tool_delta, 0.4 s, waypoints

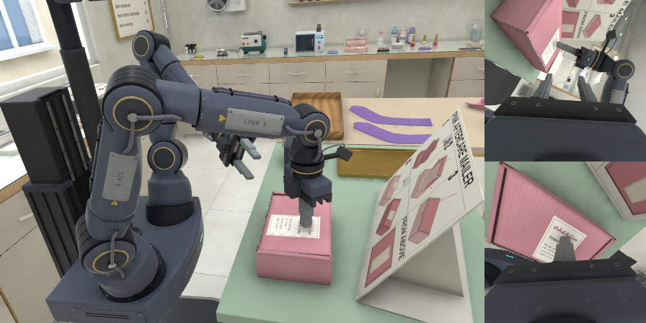R 106 456 603, 0 100 0, 40 0 -92, 0. L -5 382 738, 44 23 -86, 33 -94 -8, 50. Base. Camera 545, -3 45 89, 100 7 0

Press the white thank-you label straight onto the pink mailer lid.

R477483510500500500501 L499500500 B500500500
